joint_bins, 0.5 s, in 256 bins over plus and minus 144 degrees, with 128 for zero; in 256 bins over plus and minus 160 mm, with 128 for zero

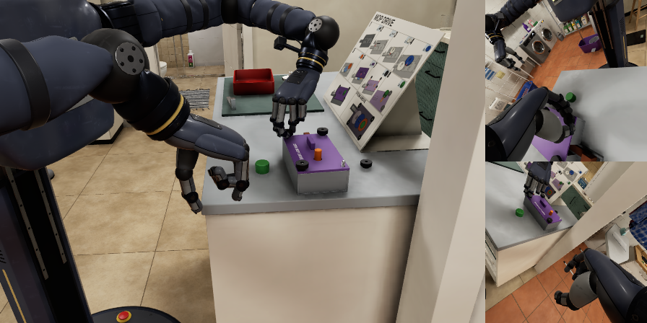R joints 100 54 -96 127 77 -56 32, 452 -107 1006, 0 0 -100, 69 72 0, 27, tips 15 17 124, 15 75 125, 6 43 74, -10 41 66, -21 39 59. L joints 99 65 -107 97 130 -77 -87, 447 283 952, 0 0 -100, 35 94 0, 19, tips 15 -30 125, 24 -64 125, 6 -63 125, -10 -40 66, -21 -39 60. Torso joints 674. Base. Camera 655 -510 1286, -34 83 -45, 93 35 -4

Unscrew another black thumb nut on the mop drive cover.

128 128 128 128 128 128 128 71 128 128 128 128 128 128 128 128 128 128 128 128 128 128 128 128 133 128 134 124 137 143 0 130 114 123 126 134 126 128 133 125 128 128 126 128 128 127 128 128 128 128
